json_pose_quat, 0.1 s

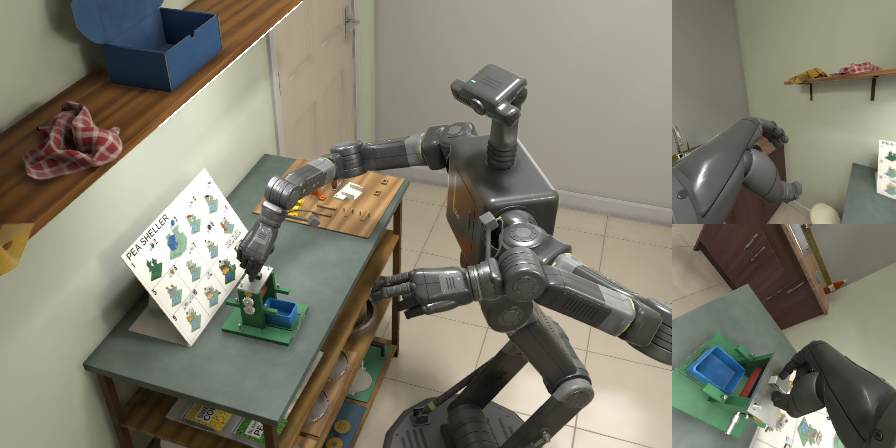R 574 -99 164, 28 -16 -95, 47 88 -1, 9, tips 15 29 125, 15 65 126, 7 41 71, -10 40 63, -21 39 57. L 334 421 508, 61 -45 -65, -80 -35 -50, 61, tips 15 -8 124, 24 -85 125, 6 -85 125, -10 -40 66, -21 -39 59. Base. Camera 557 1368 1382, -11 -80 -59, -99 16 -3
{"right": {"position": [0.574, -0.099, 0.164], "rotation": [0.159, 0.238, 0.957, -0.046], "gripper": 0.009, "thumb": [0.015, 0.029, 0.125], "index": [0.015, 0.065, 0.126], "middle": [0.007, 0.041, 0.071], "ring": [-0.010, 0.040, 0.063], "little": [-0.021, 0.039, 0.057]}, "left": {"position": [0.334, 0.421, 0.508], "rotation": [0.016, -0.708, 0.571, -0.415], "gripper": 0.061, "thumb": [0.015, -0.008, 0.124], "index": [0.024, -0.085, 0.125], "middle": [0.006, -0.085, 0.125], "ring": [-0.010, -0.040, 0.066], "little": [-0.021, -0.039, 0.059]}, "base": [0.000, 0.000, 0.000]}

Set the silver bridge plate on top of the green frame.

{"right": {"index": [0.015, 0.064, 0.125], "middle": [0.007, 0.042, 0.073], "ring": [-0.010, 0.040, 0.066], "little": [-0.020, 0.039, 0.059]}, "left": {"gripper": 0.062, "little": [-0.021, -0.039, 0.060]}}
